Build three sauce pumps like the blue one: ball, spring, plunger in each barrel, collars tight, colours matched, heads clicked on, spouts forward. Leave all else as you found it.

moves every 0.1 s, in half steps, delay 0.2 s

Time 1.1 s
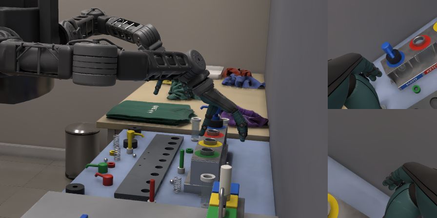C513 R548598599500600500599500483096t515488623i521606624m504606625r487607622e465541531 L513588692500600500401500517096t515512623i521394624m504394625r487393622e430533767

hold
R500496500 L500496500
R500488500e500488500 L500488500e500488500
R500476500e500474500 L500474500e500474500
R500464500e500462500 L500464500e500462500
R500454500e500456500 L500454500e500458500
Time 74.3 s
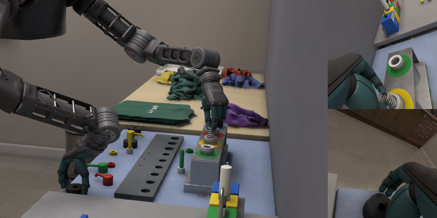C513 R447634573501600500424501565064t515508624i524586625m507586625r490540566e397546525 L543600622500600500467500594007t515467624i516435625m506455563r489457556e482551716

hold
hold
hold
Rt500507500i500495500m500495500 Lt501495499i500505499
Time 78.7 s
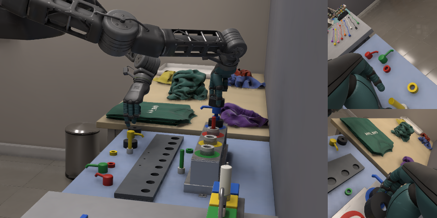C513 R549585651500600500491500600044t514517624i524576625m507576626r489543556e472529594 L478611668501600500530500595020t515477624i516428625m506456574r490459566e453547771

hold
Rt502521496
Lt500504501i500495501m499500504
Lt500515502i502486502m499496521
Lt500526501i503475501m498475543
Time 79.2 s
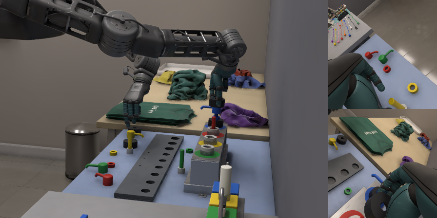C513 R549585651501600500492500600044t514517624i524576625m507576626r489543556e472529593 L478611668501600500530500595020t515477624i516428625m506457574r490459566e453547771

Lt500528498i506473498m498452543
Lt500520497i507482497m501444526
Lm502465507
Lm502482500
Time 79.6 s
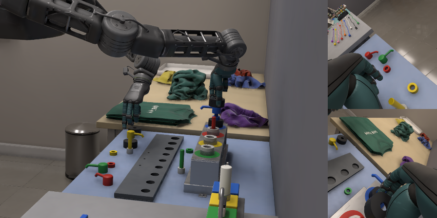C513 R549585651501600500491500600044t515517624i524576625m507576626r489543556e472529593 L478611668500600500530500595081t515506625i520399626m504421623r490459566e453547771

hold
R500502498t503521496m499489497 Lt500495501i500507501m500507500
R497514492 Lt500485501i500514501m500512500
R491528483e496510476 Li500513500m500512500
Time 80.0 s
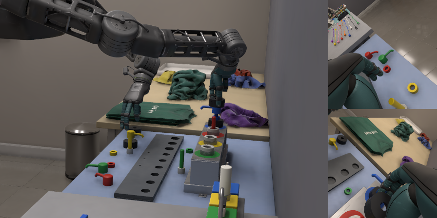C513 R549585651501600500491500600044t515517624i524576625m507576626r489543556e472529593 L478611668500600500530500595096t515512623i524395625m506394625r490459566e453547771

R489536481e498508476 Lt500496501i499500500m501500500
R493540483e497506486 Lt500489501i500504501m500506500r500500498
R497538492e500502500 Lt500495500i500503500m500502500r500501500
R498534498e502498506 Lt500489500i500508500m500506500r500500498
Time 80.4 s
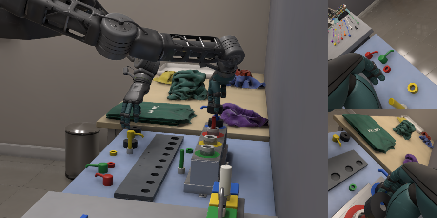C513 R547590647501600500491500600044t516517624i524576625m506576625r489543556e471531590 L478611668501600500530500595079t515499625i523406626m506405625r490459566e453547771

R500522500e503496508 Lt501486499i499508500m500507500r500500497
R500514500e502500506 Lt500506500i500498500m500500499r500500501
R500508500e504498504 Lm500497500
R500508502e502496506 Lt500511499
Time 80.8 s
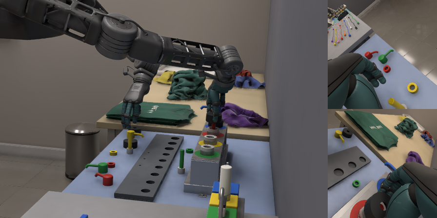C513 R547597647501600500491500600044t516517624i524576625m506576625r489543556e471531591 L478611668500600500530500595057t515486625i523415626m506413625r490460564e453547771

Re502496504 Lt500504499
R500502500
Rt500521496i499490499
hold
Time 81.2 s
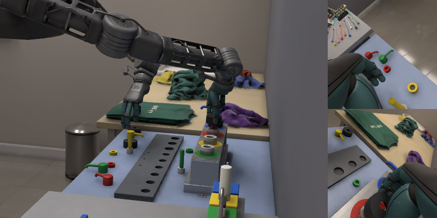C513 R547598647501600500491500600044t516517624i524576625m506576625r489543556e471530591 L478611668501600500530500595072t515497624i524410626m506409625r490460566e453546771

R500502500 L500504500t500494500i500504500m500506500
R500512502 L498516498t500487500i500510500m500512500
R500522502 L498530494t500488500i500510500m500512500
R500528502 L498538494t500489500i500510500m500512500
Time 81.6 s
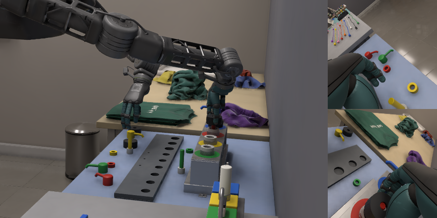C513 R547599647501600500491500600044t515517624i524576626m506576625r489543556e471530591 L478612668501600500530500595066t515494624i524412626m506413626r490460566e453547771

R500526500 L498538496t500490500i500512500m500512500
R500522500 L500530498t500491500i500512500m500506500
R500516500 L500520498t500496500i500507500m500505500
R502508500 L500510500t500497500i500503500
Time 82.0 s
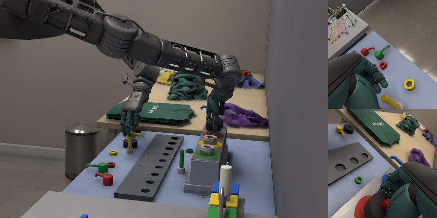C513 R547604647501600501491499600044t515517624i524576626m506576625r489543556e471531597 L478619667500600500530500595036t515479624i524428626m506429626r490460566e453550769

R502504500 L500506502t500499499i500502499m500502499
Lt500492498i500505498m500504498r500500498
L500502500t500498500i500501500m500502500r501500500
Lt500494499i500502499m500503499r500500499
